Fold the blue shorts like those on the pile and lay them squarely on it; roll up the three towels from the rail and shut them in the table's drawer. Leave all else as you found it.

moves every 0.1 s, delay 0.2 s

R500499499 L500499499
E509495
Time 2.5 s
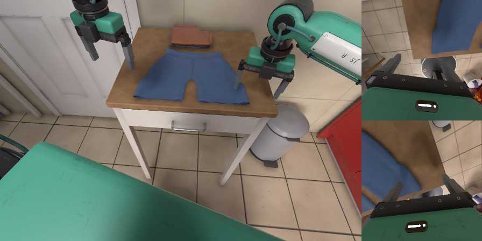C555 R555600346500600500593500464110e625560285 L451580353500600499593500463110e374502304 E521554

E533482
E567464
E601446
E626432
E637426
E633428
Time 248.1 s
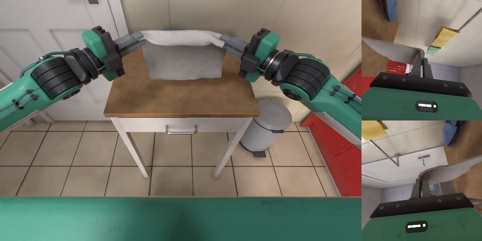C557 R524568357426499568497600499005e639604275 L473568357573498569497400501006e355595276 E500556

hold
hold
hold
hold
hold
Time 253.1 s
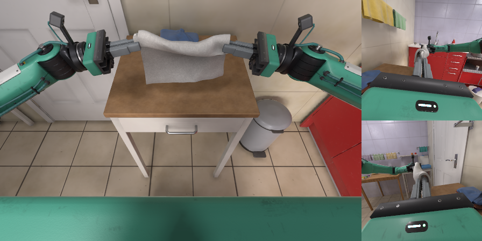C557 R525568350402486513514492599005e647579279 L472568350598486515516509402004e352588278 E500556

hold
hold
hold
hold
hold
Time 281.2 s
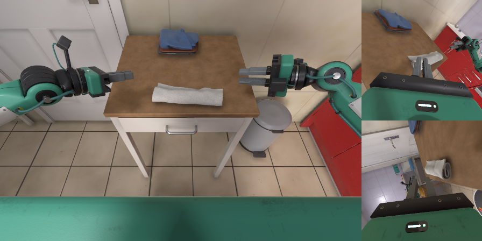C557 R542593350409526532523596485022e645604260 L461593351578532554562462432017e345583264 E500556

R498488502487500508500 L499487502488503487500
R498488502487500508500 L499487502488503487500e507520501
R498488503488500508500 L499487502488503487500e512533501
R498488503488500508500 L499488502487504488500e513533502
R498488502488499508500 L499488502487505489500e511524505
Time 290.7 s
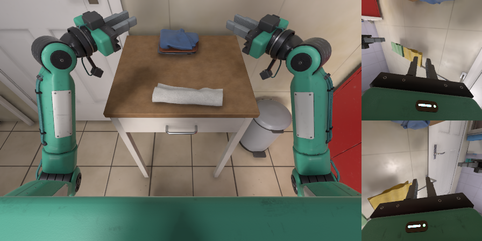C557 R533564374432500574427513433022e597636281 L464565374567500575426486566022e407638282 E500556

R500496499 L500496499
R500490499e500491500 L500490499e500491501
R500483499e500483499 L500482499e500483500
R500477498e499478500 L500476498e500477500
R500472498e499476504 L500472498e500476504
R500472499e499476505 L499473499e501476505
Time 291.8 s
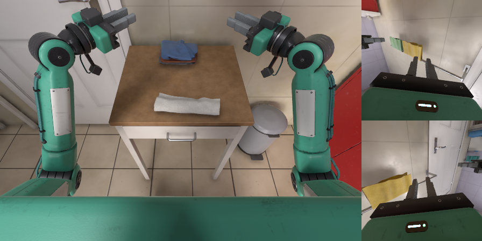C557 R533562374432500574427513433022e597634282 L464562374566500575426486566022e407636284 E500556

R500478499e499479500 L500478499e500478500
R500477499e500478500 L500478499e501478501
R500478499e500479500 L500479499e501479500
R500482499e500481497 L500482499e500481497
R500489499e500486495 L500489499e500486495
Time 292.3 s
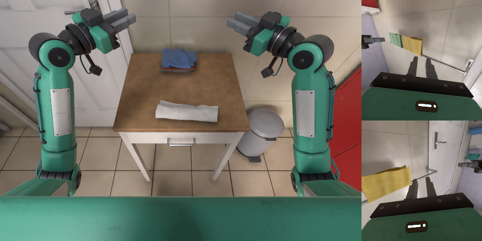C557 R533563374432500574427513433022e597635282 L464563374566500575426486566022e407637283 E500556

hold
hold
hold
hold
hold
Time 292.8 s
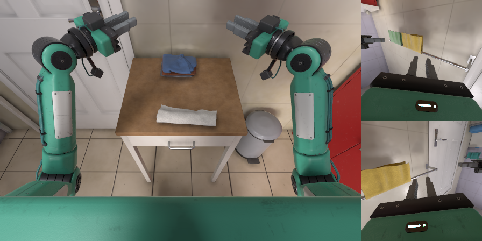C557 R533565374432500574427513433022e597636281 L464565374566500575426486566022e407638282 E500556

B501497500
B505489500
B511475500
B517462500
R506501501 B522452501
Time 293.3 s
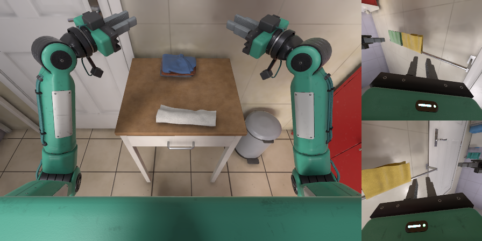C557 R533564374433500574427514433022e599636281 L464564374566500575426486566022e408638283 E500556

B524446501
B525444500
R498498497 B524446500
B522453500
B517462500
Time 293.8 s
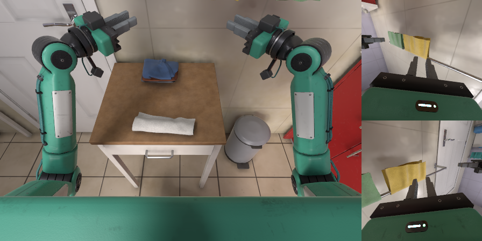C557 R533564374433500574427513433022e600636282 L464565374566500575426486566022e409638283 E500556

B512474500
B505488500
hold
hold
hold
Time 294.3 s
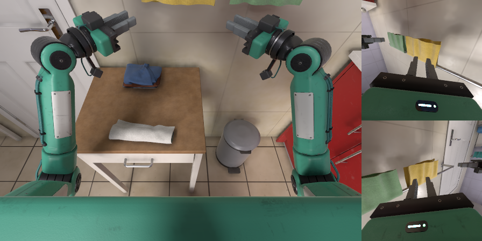C557 R532565373432500574427513433022e596636280 L463564373566500575426485566022e405638281 E500556

hold
hold
hold
hold
E500499
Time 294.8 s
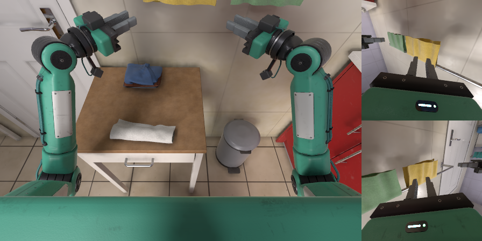C557 R533565374432500574427513433022e597636280 L464565374566500575426486566022e407638282 E500556

E500484
E500456
E500425
E500405
E500407
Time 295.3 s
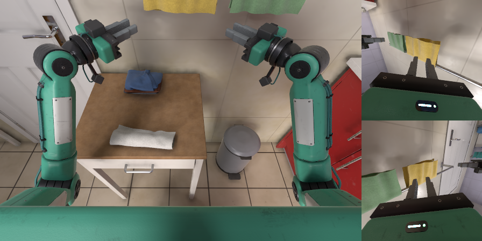C552 R533566372432500574427513433022e597638279 L464567373566500575426486566022e407640281 E500551

E500430
hold
hold
hold
hold
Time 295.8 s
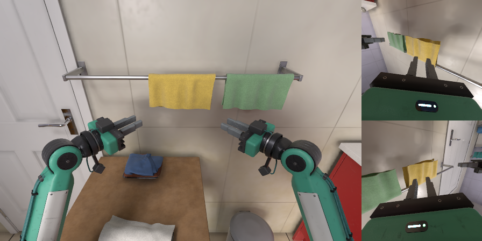C530 R533575369433500574427513433022e597647276 L464576370567500575426486566022e407649278 E500529

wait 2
L500499499
R500499500e494501502 L500499501500501500500
R500499503e489503503 L500499503
R499500506e486503505 L499499507499503499500
R499500509500499501500e486502507 L498499511499505499500
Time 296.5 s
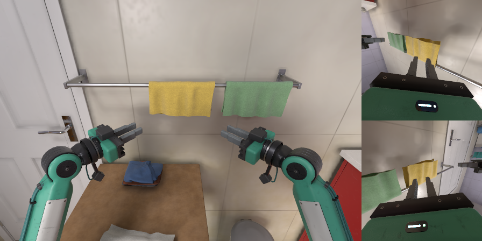C529 R533576369433500574427513433022e597648276 L464576370567500574426486566022e407649278 E500528

R498500512e490499508 L497499514499506499500
R499500514e494496509 L498499515499506499500
R499500513499499500500 L498498516499507499500
R499500513499499501500 L498499516499507499500
R499500514 L498499517499507499500
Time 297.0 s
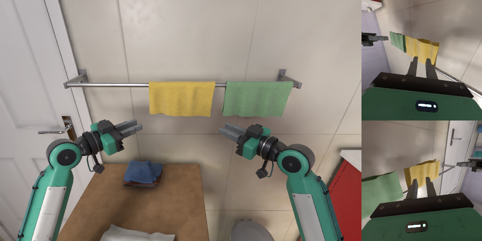C529 R533576375432500573427513432022e591648279 L463576376573500568432488572022e405645282 E500528

R499500514500499501500 L498499517499507499500
R499500514 L498498517499507499500
R499500514499499501500 L498499516499506499500
R499499514 L498499516498506499500
R499500513 L498499516498507499500
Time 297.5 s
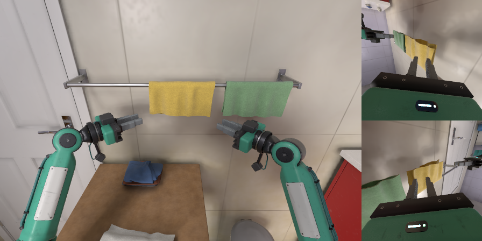C529 R532577384430500572429511431022e589645285 L462576387582500557443491582022e404639291 E500528

R499500512500499501500 L498499515499506500500
R499500510 L499499513499505500500
R499499507 L499498508
R500499504499500500500 L500498504500502499500
R500499501 L500498501
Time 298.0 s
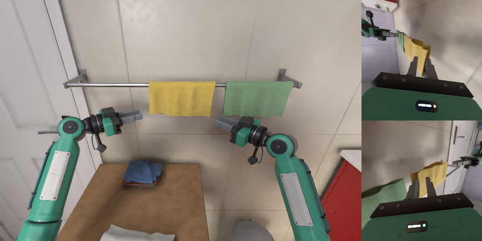C529 R531577390429500571430509429022e588643288 L461576395588500548452495588022e405633297 E500528

L500499500
hold
hold
R500498499500500500494 L500500499499501500494
R499498501 L501500501499503500500
R498498503 L501501503499506500500
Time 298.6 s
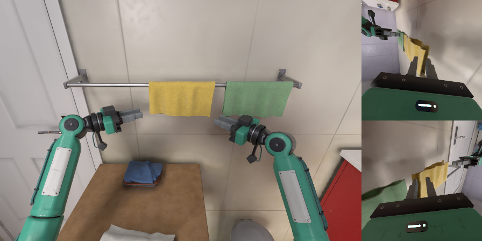C529 R531577391429500571430509429022e588642289 L461576396588499547453495588022e406633298 E500528

R497498505500500501500 L502501505499507500500
R496498506 L503501506499508500500
R495498507 L504501506499508500500
R495498507499500500500 L505500505499507500500
R495498506 L505500504499504500500
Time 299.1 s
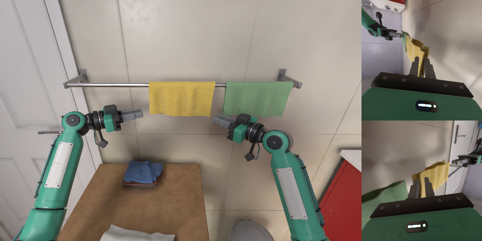C529 R530577394429500571430508429016e586642290 L462577398593500538462497593016e407629301 E500528

R495499506 L506499503499502499500
R494499506 L507500503
R494499506 L508500503499500500500
R494499505 L509499502
R494499504 L509498501
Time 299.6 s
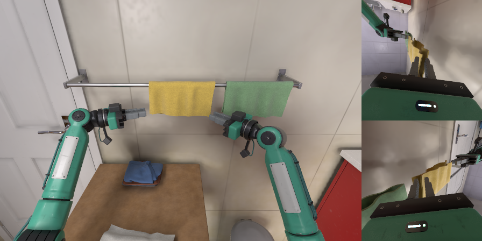C529 R527577398429500570430507429016e584640293 L465578401595499531469499595016e410625305 E500528

R494499504 L508498500
R496499503 L506499500
R498499501 L504499499
hold
L501499498
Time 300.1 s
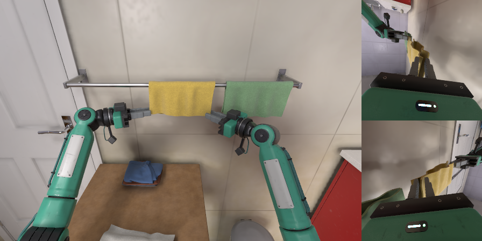C529 R523577401429501570430507429016e581639295 L469578402595500531469500595016e412625306 E500528

hold
hold
R500499499500500501484 L500499499500500500484
hold
hold
hold
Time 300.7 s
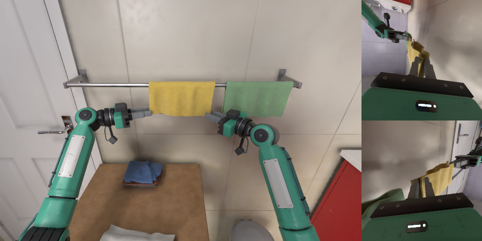C529 R523577401429500570430507429003e581639295 L469578402595500531469500595006e412625306 E500528

hold
hold
hold
hold
hold
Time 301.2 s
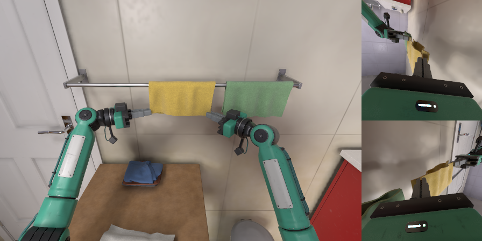C529 R523577401429500571430507429003e581639295 L469578402595500531469500595003e412625306 E500528

hold
hold
hold
L501498498
hold
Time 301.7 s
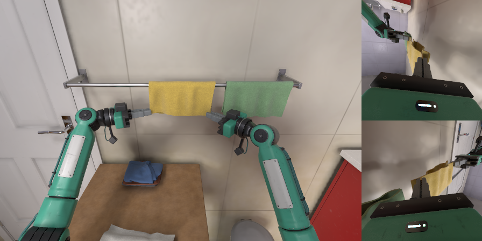C529 R523577401429500571430507429003e581639295 L469578402595500531469500595003e412625306 E500528

hold
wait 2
R500499497 L500499498
R500499496 L500499496500499500500
R501499494501500499500 L500499493501498500500
R501498492 L500499491502496500500
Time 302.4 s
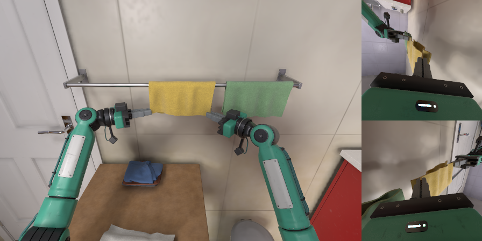C529 R523577401429500571430507429003e581639295 L470578402595500531469500595003e412626306 E500528

R501498489501500499500 L500500489503495501500
R500499488502500498500 L500500487503495501500
R500499487503500498500 L499500487504495501500
R500499487503500498500 L499499486505495502500
R501499486503500497500 L500500485505495502500
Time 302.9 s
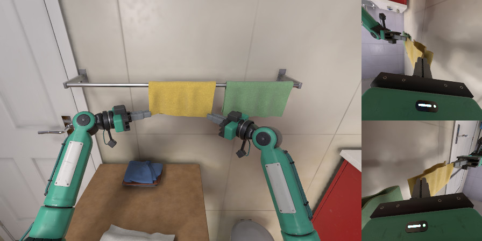C529 R524577396429500571430510430003e582641292 L470578397592500539461496592003e410631300 E500528

R501499486503499496500 L501499485505494502500
R501499485504499496500 L501500484506494503500
R501499484505499496500e511502493 L500499483507494504500
R501500483505500495500 L500500483508494504500
R501499483506500493500 L500500483509493505500
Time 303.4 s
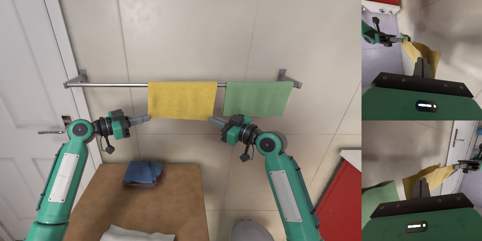C529 R524577389429500570431518430003e586643288 L469578390588500548453485587003e407637294 E500528

R501500483507499492500 L501500482510493506500
R501500483508499492500 L501500481510493506500
R501500483508499492500 L501500482510494506500
R500499483508499493500 L500499483509495506500
R500500489505499495500 L500500489506497505500
